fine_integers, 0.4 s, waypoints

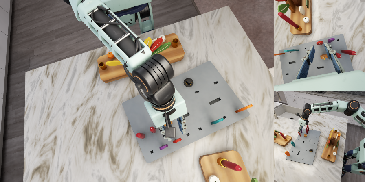R 790 115 153, 41 13 -90, 26 -96 -2, 42. Camera 811 76 700, -33 -11 -94, 16 97 -17
79050,11548,15269,-29710,-3916,-6604,4159

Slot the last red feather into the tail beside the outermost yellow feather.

81233,11848,10319,-29904,-3872,-6658,4159
